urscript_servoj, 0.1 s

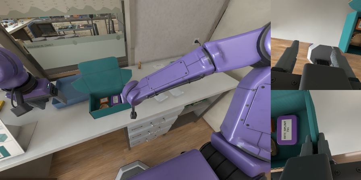R joints 155 22 41 132 -76 -53 112, 457 -96 173, 57 0 -82, -1 -100 -1, 13. L joints 134 59 73 116 -33 -115 93, 447 226 282, 21 1 -98, 0 -100 0, 70. Torso joints 781. Base. Camera 126 -25 597, 65 -22 -73, -32 -95 0
servoj([2.7103, 0.3818, 0.7227, 2.3012, -1.3219, -0.9221, 1.9515]) # right
rq_move(219) # right
servoj([2.3472, 1.0358, 1.2825, 2.0222, -0.5726, -2.0036, 1.6216]) # left
rq_move(64) # left
set_torso([0.781])
set_base([0.000, 0.000, 0.0000])

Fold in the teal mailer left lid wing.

servoj([2.6267, 0.3330, 0.6683, 2.2917, -1.4955, -0.8611, 2.0610]) # right
rq_move(254) # right
servoj([2.1230, 1.1122, 1.3779, 1.9808, -0.7599, -1.7641, 1.1190]) # left
rq_move(91) # left
set_base([0.000, 0.000, 0.0001])
